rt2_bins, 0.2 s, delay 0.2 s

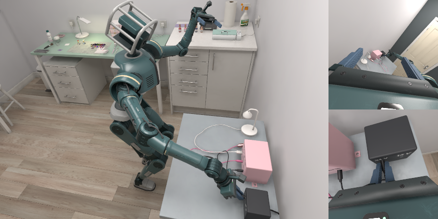R 646 -546 49, 61 -2 -79, -1 -100 2, 11. L 445 275 487, 52 -85 -7, -80 -51 32, 110. Base. Camera 489 -1061 962, -21 73 -65, 97 22 -7

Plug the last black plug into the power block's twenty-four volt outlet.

0 128 128 128 127 128 128 191 128 128 128 128 128 128 0 128 128 128
